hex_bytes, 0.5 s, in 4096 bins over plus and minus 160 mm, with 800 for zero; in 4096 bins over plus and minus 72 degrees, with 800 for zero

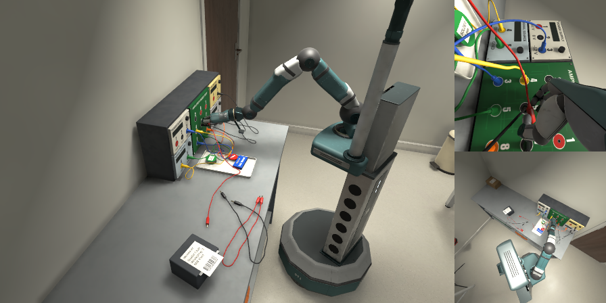R -106 728 1270, -63 59 50, -77 -40 -49, 11, tips 18 28 106, 18 66 108, 6 43 74. Base. Camera 857, 0 58 81, 100 0 0

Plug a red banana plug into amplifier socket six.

800800800800800800F598018418018097B57F7800800800800800800
